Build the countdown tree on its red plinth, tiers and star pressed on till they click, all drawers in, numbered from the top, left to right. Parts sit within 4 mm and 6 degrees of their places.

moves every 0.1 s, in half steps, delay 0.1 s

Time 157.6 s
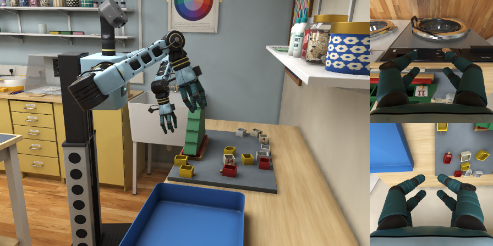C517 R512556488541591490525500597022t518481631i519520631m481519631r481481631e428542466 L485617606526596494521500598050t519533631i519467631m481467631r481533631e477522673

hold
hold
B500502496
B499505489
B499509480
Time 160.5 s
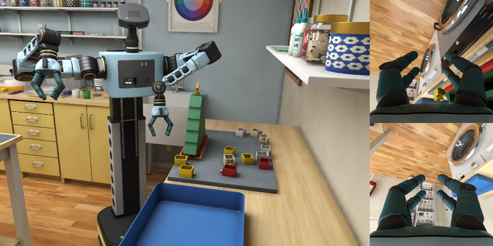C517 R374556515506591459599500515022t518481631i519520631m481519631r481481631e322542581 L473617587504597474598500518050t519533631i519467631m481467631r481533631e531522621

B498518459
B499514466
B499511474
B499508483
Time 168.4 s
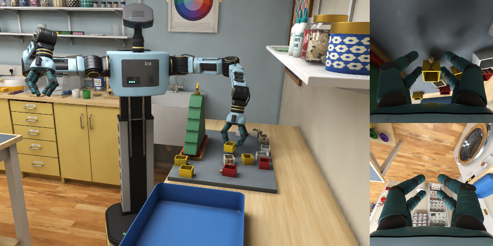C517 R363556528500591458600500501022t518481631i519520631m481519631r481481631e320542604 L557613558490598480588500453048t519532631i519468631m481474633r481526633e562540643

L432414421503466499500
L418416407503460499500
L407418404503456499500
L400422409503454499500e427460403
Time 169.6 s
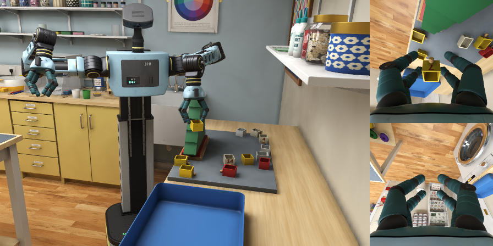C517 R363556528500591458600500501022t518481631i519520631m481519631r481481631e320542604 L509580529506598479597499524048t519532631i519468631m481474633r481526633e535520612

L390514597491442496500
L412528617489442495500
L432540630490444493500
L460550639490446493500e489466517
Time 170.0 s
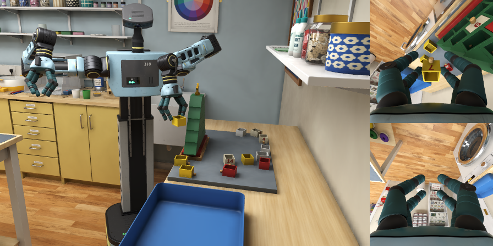C517 R363556528500591458600500501022t518481631i519520631m481519631r481481631e320542603 L489582542516596476584500554048t519532631i519468631m481474633r481526633e530513612

L478556644492448494500e490470515
L498560648493450493500e493474514
L509562648496452492500e492480509
L521562644496454492500
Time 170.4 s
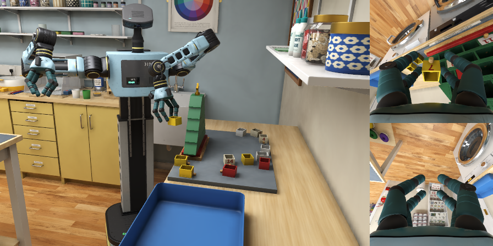C517 R363556528500591458600500501022t518481631i519520631m481519631r481481631e320542603 L484590564526593476565501576048t519532631i519468631m481474633r481526633e528507615

L529558637497456491500
L533548616497462493500
L537538592499470494500
L533524558501480496500
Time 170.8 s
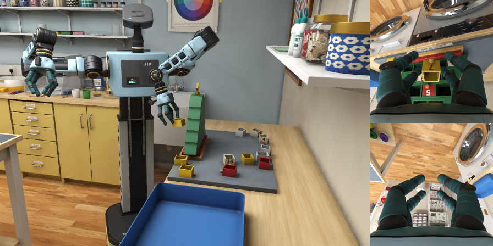C517 R363556528501591458600500501022t518481631i519520631m481519631r481481631e320542603 L488599586536591481545501589048t519532631i519468631m481474633r481526633e527505616

L528514533
L517506514
hold
hold
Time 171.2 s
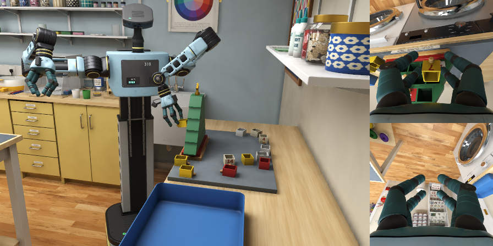C517 R363556528500591458600500501022t518481631i519520631m481519631r481481631e320542603 L492603593539591484537500593048t519532631i519468631m481474633r481526633e529506617

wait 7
L502500504
hold
L505500503
L503500502
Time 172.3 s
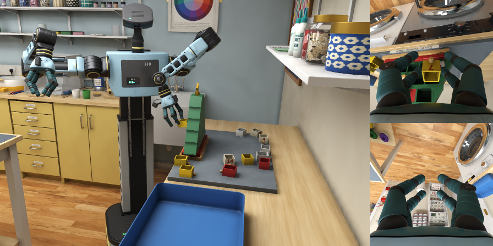C517 R363556528500591458600500501022t518481631i519520631m481519631r481481631e320542603 L493603593540591484537500593048t519532631i519468631m481474633r481526633e529506617

hold
hold
L507500500
L514500497498500499500
L521500494
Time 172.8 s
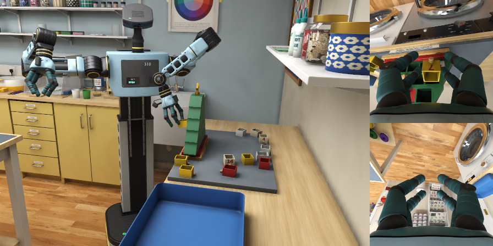C517 R363556528500591458600500501022t518481631i519520631m481519631r481481631e320542603 L493603593540591484537500593048t519532631i519468631m481474633r481526633e530506617

L521498494
L519498496
L517498499
L512502503e503496507
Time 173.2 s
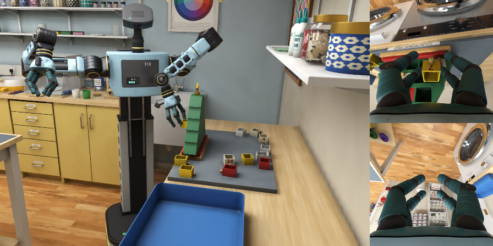C517 R363556528500591458600500501022t518481631i519520631m481519631r481481631e320542603 L496603592540590484537500593048t519532631i519468631m481474633r481526633e532506618

L510506507
L508504506501498503500
L512498501502494508500
L514490493504488515500
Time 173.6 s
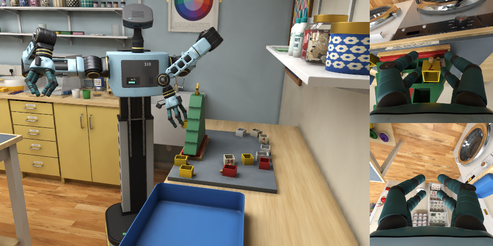C517 R363556528501591458600500501022t518481631i519520631m481519631r481481631e320542603 L498604592539591484537500593048t519532631i519468631m481474633r481526633e532506619

L521486487506482521500
L524484485508480524500e562526541
L527486484506480523500e567538540
L529488488506484521500e561542538
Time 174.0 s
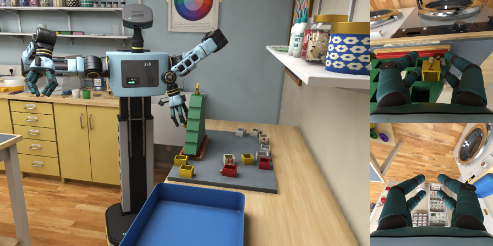C517 R363556528501591458600500501022t518481631i519520631m481519631r481481631e320542603 L500601590530595491528501596048t519532631i519468631m481474633r481525633e539507625

L531492489503488514500e550538533
L522496496
L513498499499496504500
hold
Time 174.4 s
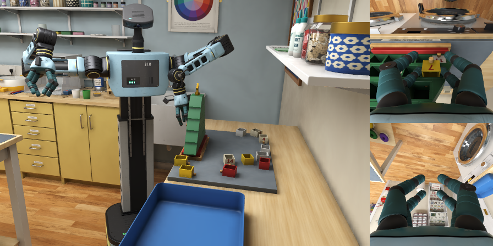C517 R363556528500591458600500501022t518481631i519520631m481519631r481481631e320542603 L504600588523597494522501598048t519532631i519468631m481474633r481525633e548513630

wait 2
Lm500510498r500490498
Lm500504499r500497499
Lt500501500i500499500m500499500r500501500
Lt500504500i500496500m500497500r500503500
Lt500503500i500497500m500496500r500504500
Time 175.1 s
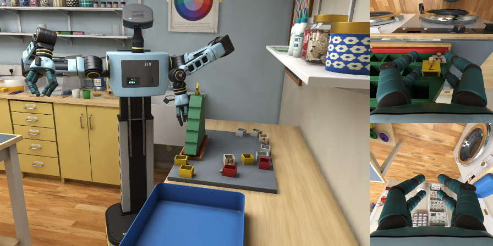C517 R363556528500591458600500501022t518481631i519520631m481519631r481481631e320542603 L505600588522597494521501598049t519532631i519468631m481473633r481527633e549514631

Lt500501500i500499500
Lt500499500i500501500m500495499r500505499
Lm500494499r500506499
Lt500499500m500496499r500504499
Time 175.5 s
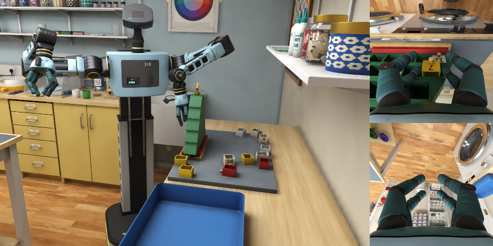C517 R363556528500591458600500501022t518481631i519520631m481519631r481481631e320542603 L505600588522597494521501598052t519534631i519466631m481469633r481531633e549514631

L491500503i500501500m500499499r500502499
L478500507r500500499
L464502514
L457506524501500498500
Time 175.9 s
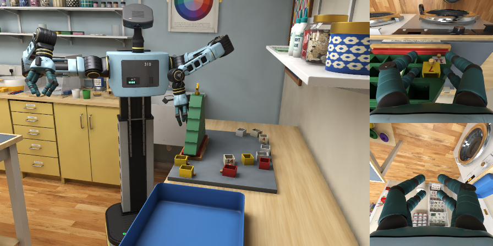C517 R363556528500591458600500501022t518481631i519520631m481519631r481481631e320542603 L503600588522597494521501598051t519534631i519466631m481466632r481534632e548514630

L466518537499500497500
L482526548
L502528547499498497500
L516522537499498497500
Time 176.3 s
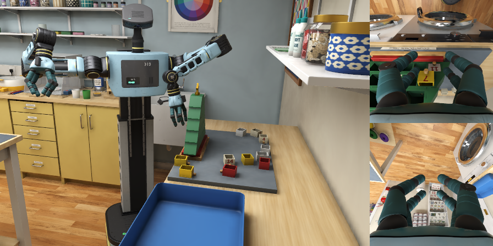C517 R363557528500591458600500501022t518481631i519520631m481519631r481481631e320542603 L497603594524597494521501598051t519534631i519467631m481467631r481533631e545513626

L527514521
L532506507
L532502499e528518523
L528498497e529526522
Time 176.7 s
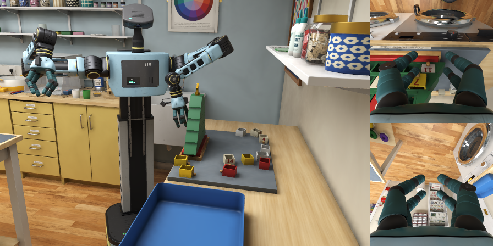C517 R363556528500591458600500501022t518481631i519520631m481519631r481481631e320542603 L501606597525597494520501598051t519534631i519467631m481467631r481533631e547515628

L523498498e525528517
L516498498e517522511
L509500501
hold
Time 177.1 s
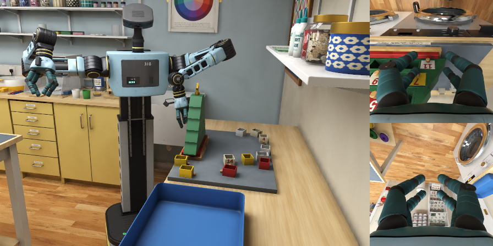C517 R363556528500591458600500501022t518481631i519520631m481519631r481481631e320542603 L505605596525597494520501598051t519534631i519467631m481467631r481533631e552518631

hold
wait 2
L494500506t500497499i500504499m500505499r500496499
L484496506500502500500t500493499i500510498m500510498r500490498
L474482507501506503500t500489498i500516497m500517497r500484497
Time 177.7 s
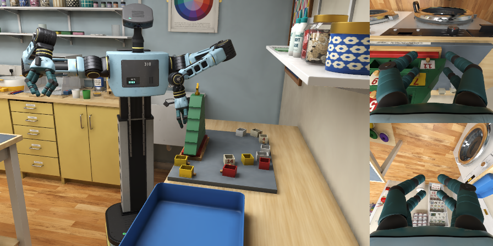C517 R363556528500591458600500501022t518481631i519520631m481519631r481481631e320542603 L505605596525597494521501598050t519533631i519467631m481467631r481533631e552519632

L472464506501512506500t500501500i500498500m500498500r500502500
L484432502502522508500i500494501r500506501
L504404501504534512500
L533382505506544513500i500495501
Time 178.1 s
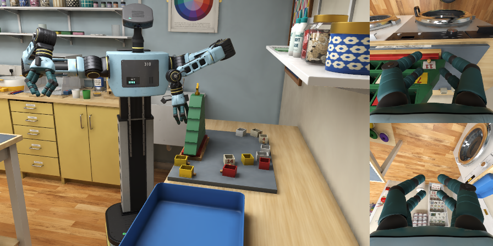C517 R363557528500591458600500501022t518481631i519520631m481519631r481481631e320542603 L501601597523597493526501597040t519529630i519473630m481473630r481527630e551517632

L559376513507550514500
L588388520507552512500
L609410520504552508500
L630440515503550502500
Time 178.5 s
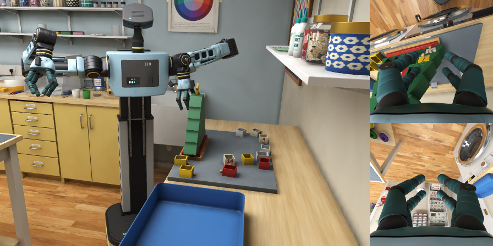C517 R363556528501591458600500501022t518481631i519520631m481519631r481481631e320542603 L508582598513599491550501587048t519532631i519468631m481468631r481532631e559519651

L642470503501550498500
L649500489501548496500
L651522476497546493500
L650540463496544492500
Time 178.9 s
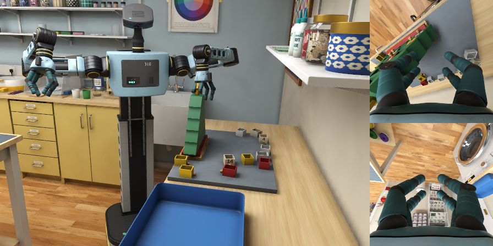C517 R363556528501591458600500501022t518481631i519520631m481519631r481481631e320542603 L529575598508599488572502570048t519532631i519468631m481468631r481532631e564532669

L646552451494542491500
L640562445494544491500
L636568437493544493500
L631572434491548492500
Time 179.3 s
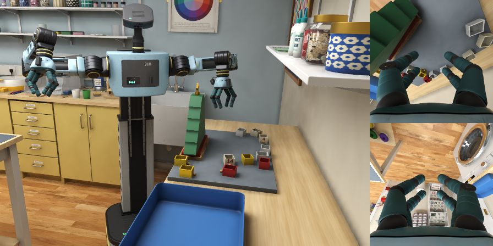C517 R363556528500591458600500501022t518481631i519520631m481519631r481481631e320542603 L552582591507598484587502550048t519532631i519468631m481468631r481532631e564538673

L628576431490550493500
L628578431492558494500
L627580433493564496500e500486421
L626578437495570497500e496492406
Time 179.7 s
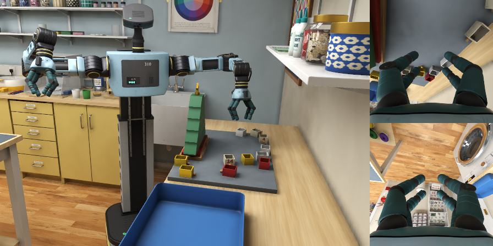C517 R363556528500591458600500501022t518481631i519520631m481519631r481481631e320542603 L572594579504598479597502524048t519532631i519468631m481468631r481532631e565538668

L622574444496572495500e490500390
L605566455496562495500
L583558466496550495500
L554546481498532496500
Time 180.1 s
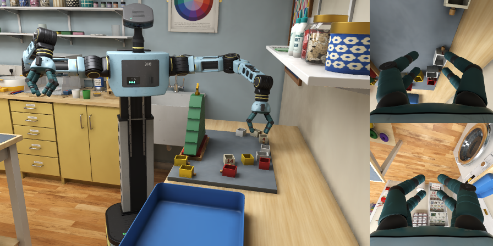C517 R363556528500591458600500501022t518481631i519520631m481519631r481481631e320542603 L591606570495598478599502486048t519532631i519468631m481468631r481532631e564537651

L529534493
L513520499
hold
hold
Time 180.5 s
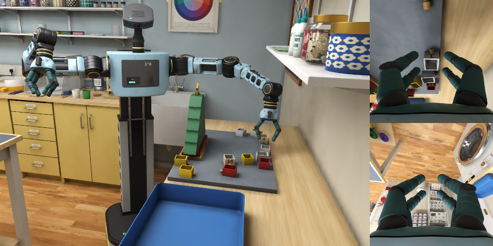C517 R363556528500591458600500501022t518481631i519520631m481519631r481481631e320542604 L597612567493597479596501472048t519532631i519468631m481468631r481532631e562541643

hold
L499500502
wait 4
L498498503
hold
hold
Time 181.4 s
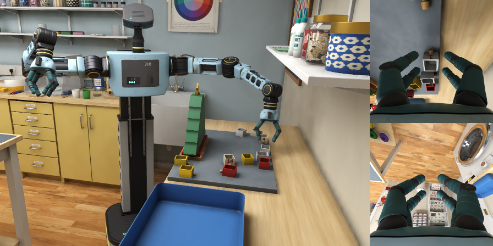C517 R363556528500591458600500501022t518481631i519520631m481519631r481481631e320542603 L598613567493597478596500472048t519532631i519468631m481468631r481532631e562541642

hold
L496506502
L496516502
L496532502
L496542502
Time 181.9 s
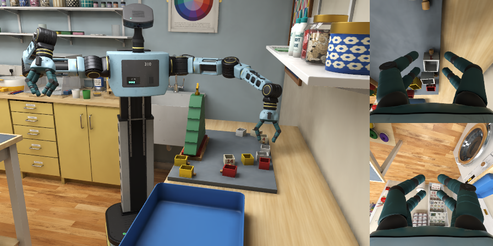C517 R363556528500591458600500501022t518481631i519520631m481519631r481481631e320542603 L597614567493597478596500472048t519532631i519468631m481468631r481532631e562541643

L498542503
L498536503
hold
L499510502
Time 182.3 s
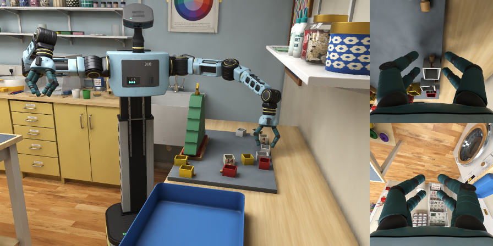C517 R363556528500591458600500501022t518481631i519520631m481519631r481481631e320542603 L597620567493597479596500472048t519532631i519468631m481468631r481532631e561544641

hold
hold
hold
Lm500512500r500488500
hold
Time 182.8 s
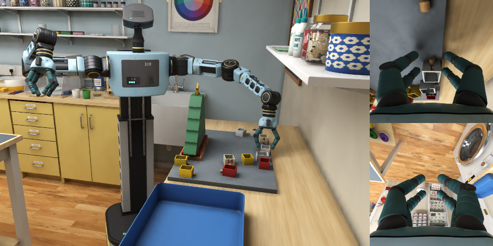C517 R363556528500591458600500501022t518481631i519520631m481519631r481481631e320542604 L597622567493597478596500472048t519532631i519468631m481468631r481532631e561545641

hold
Lm500511500r500490500
Lm500514499r500487499
Lr500486498
hold
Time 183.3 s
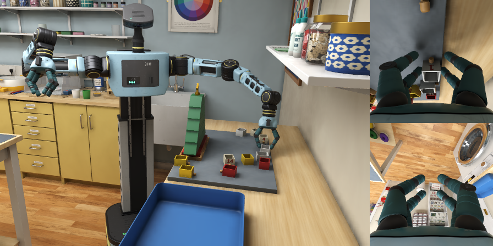C517 R363556528500591458600500501022t518481631i519520631m481519631r481481631e320542603 L597621567493597478596500472048t519532631i519468631m481474633r481526632e561545641

hold
Lm500513497
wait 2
L499492502
L499478502
L495456504
L487434508500498500500e507466526
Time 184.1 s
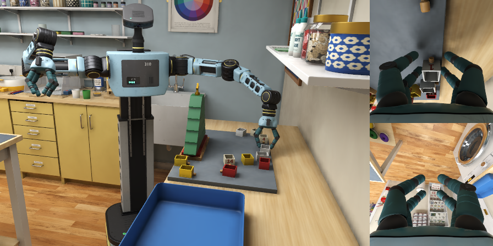C517 R363556528500591458600500501022t518481631i519520631m481519631r481481631e320542603 L597620567493597478596500472048t519532631i519468631m481475633r481526633e561545641

L469418518498492499500e513458552
L447408529497484501500e515456578
L418404544494474501500
L397404554493466503500
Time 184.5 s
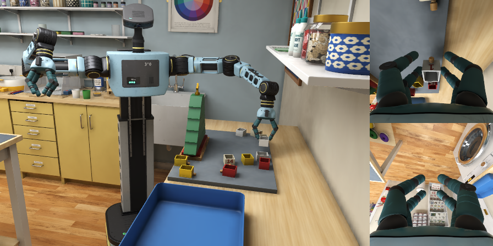C517 R363556528500591458600500501022t518481631i519520631m481519631r481481631e320542603 L594609569495597478597499475048t519532631i519468631m481475633r481526633e563538649

L382404561493460503500
L377402562493458503500
L377400562493458503500
L377396562493458503500
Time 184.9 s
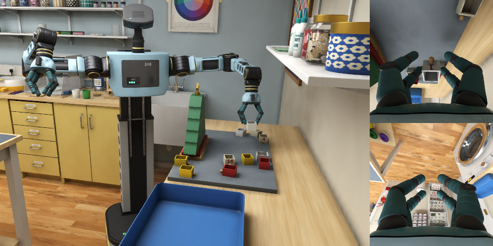C517 R363556528500591458600500501022t518481631i519520631m481519631r481481631e320542603 L577593578500596473600499496048t519532631i519468631m481475633r481526633e565538668

L380394561494456501500
L381392563494456501500
L381394563496456502500
L381396563497456501500
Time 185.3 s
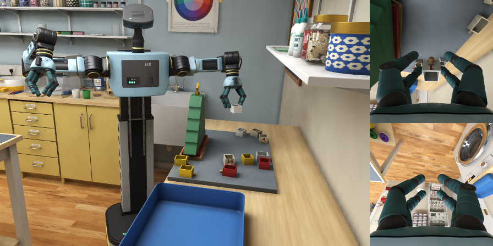C517 R363556528500591458600500501022t518481631i519520631m481519631r481481631e320542603 L557577587507595469598499520048t519532631i519468631m481475633r481526633e564541678

L376402559497454501500
L369410552497454501500
L359424538496450499500e493402435
L352440524497448498500e478372413
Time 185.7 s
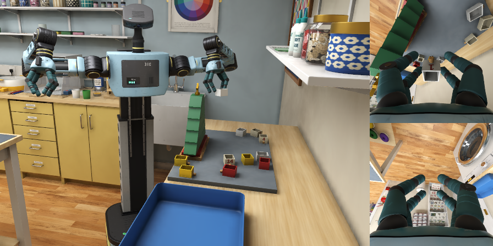C517 R363556528500591458600500501022t518481631i519520631m481519631r481481631e320542603 L538560596515594469590500544048t519532631i519468631m481475633r481526633e564536675

L345466505497446498500
L342490484495444497500
L347516463495444497500
L355538444497444498500e384386343
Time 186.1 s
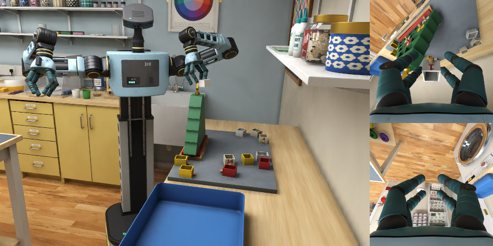C517 R363556528500591458600500501022t518481631i519520631m481519631r481481631e320542603 L514553597526592472573499568048t519532631i519468631m481475633r481526633e559515659

L371560426497448498500e374420346
L392572416496452499500e375454359
L425572418496462499500e399486385
L456562430496470499500
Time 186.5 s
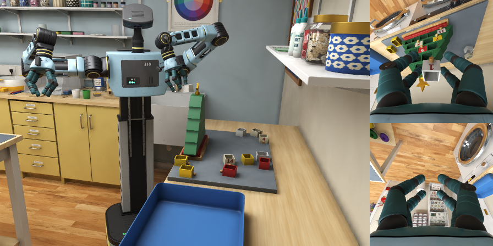C517 R363557528500591458600500501022t518481631i519520631m481519631r481481631e320542603 L493560587537591481549498587048t519532631i519468631m481475633r481526633e540499634

L485544451
L500526471496490502500
L506512487
hold
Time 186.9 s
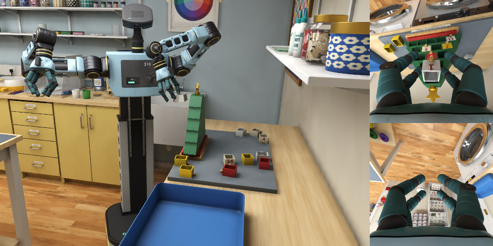C517 R363556528500591458600500501022t518481631i519520631m481519631r481481631e320542603 L488568577540590485538499593048t519532631i519468631m481475633r481526633e530500623

hold
hold
hold
hold
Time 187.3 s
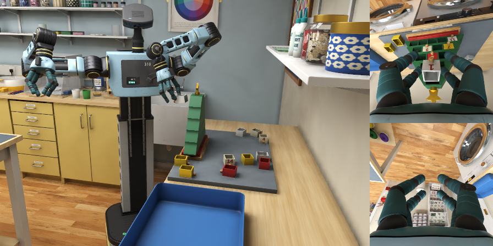C517 R363556528500591458600500501022t518481631i519520631m481519631r481481631e320542603 L489569576539591484537500593048t519532631i519468631m481475633r481526633e531500623

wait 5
L503500502
hold
hold
hold
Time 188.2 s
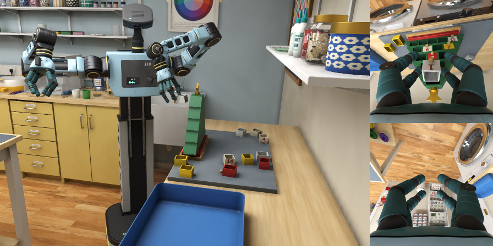C517 R363556528500591458600500501022t518481631i519520631m481519631r481481631e320542603 L489569576539591484537500593048t519532631i519468631m481475633r481526633e531500623

hold
L512498501
L521498497498502499500
L527498496
L524498497
L520498499
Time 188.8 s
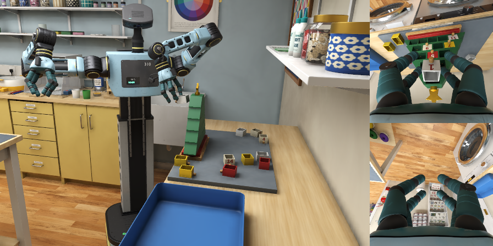C517 R363556528501591458600500501022t518481631i519520631m481519631r481481631e320542603 L491569575539590484537501593048t519532631i519468631m481475633r481526633e533501624

L517498499
L512502503
L510506507
L511504505501498503500
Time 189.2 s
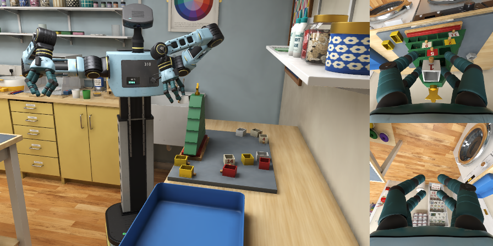C517 R363556528500591458600500501022t518481631i519520631m481519631r481481631e320542603 L494569575539590483538501593048t519532631i519468631m481475633r481526633e534501625

L512498501503494507500
L516492494506488513500
L521486487507482522500
L524486485508480524500
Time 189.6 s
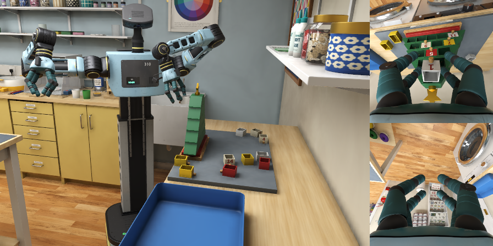C517 R363556528501591458600500501022t518481631i519520631m481519631r481481631e320542603 L495569575537592485535501594048t519532631i519468631m481474633r481525633e536502626

L529486486506480523500
L531488487506484521500
L531492489503488514500
L523494494502492508500
